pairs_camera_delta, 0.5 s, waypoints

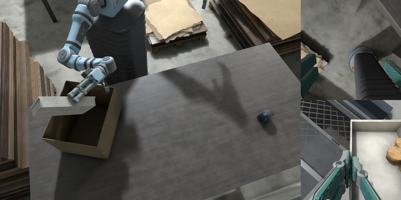R -290 -11 787, -44 64 -63, -62 30 73, 3. L 333 -575 1207, 1 46 89, -46 79 -41, 120. Camera 1068, -2 -47 -88

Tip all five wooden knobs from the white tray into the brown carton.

R: position x=-5 y=-61 z=+5 rotation rx=-21.6 ry=+3.0 rz=-2.5 grip=-3 | L: position x=+0 y=+0 z=+0 rotation rx=+0.0 ry=+0.1 rz=+0.0
